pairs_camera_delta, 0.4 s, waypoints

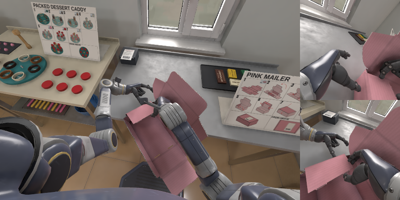R 23 54 634, -34 47 82, 31 -77 57, 43, tips 16 22 124, 23 81 125, 6 79 124, -10 40 64, -21 39 57. L -14 -18 739, 76 64 8, -52 69 -51, 96, tips 16 11 123, 24 -106 124, 6 -106 125, -10 -41 66, -21 -39 59. Base. Head 10 57. Camera 1429, 0 -55 -84

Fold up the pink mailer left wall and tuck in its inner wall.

R: position x=-17 y=+20 z=+9 rotation rx=-1.6 ry=-1.0 rz=-0.6 grip=+27 thumb thumb_x=-1 thumb_y=-17 thumb_z=+0 index index_x=+1 index_y=+11 index_z=+0 middle middle_x=+0 middle_y=+9 middle_z=+1 ring ring_x=+0 ring_y=+0 ring_z=+3 little little_x=+0 little_y=+0 little_z=+3 | L: position x=-2 y=+2 z=+0 rotation rx=-0.1 ry=+0.0 rz=-0.1 grip=-1 thumb thumb_x=-1 thumb_y=+1 thumb_z=+0 index index_x=+0 index_y=+0 index_z=+0 middle middle_x=+0 middle_y=+0 middle_z=+0 ring ring_x=+0 ring_y=+0 ring_z=-1 little little_x=+0 little_y=+0 little_z=+0 | base forward=+0 left=+0 turn_left=+0.0
